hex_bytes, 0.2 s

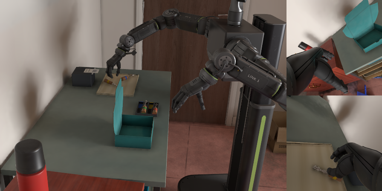R -144 711 1808, 1 100 0, -79 1 -61, 25, tips 12 20 104, 20 59 106, 5 58 105, -9 34 55, -18 33 50. L 167 532 1068, 0 100 0, 100 0 8, 81, tips 13 10 103, 18 -89 104, 3 -90 105, -11 -90 102, -24 -88 86. Base. Camera 787, 1 42 91, 100 -2 0

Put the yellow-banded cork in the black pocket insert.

6267CD8187F07F96FEB048008008008008008008008008008008008008008008008057FD7FF800800800000800800800800800800800800800800800800800800800800800800
